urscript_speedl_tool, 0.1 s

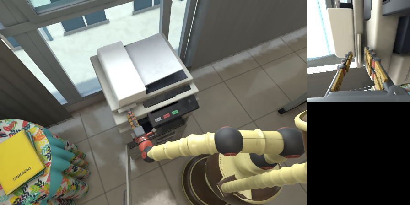R -129 1065 463, -42 18 89, 9 98 -16, 40. Camera 1635, 1 89 46, 100 -1 0

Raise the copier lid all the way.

speedl(in_tool([0.005, -0.010, 0.073, 0.00, 0.04, -0.01]), a=5)
rq_move(178)
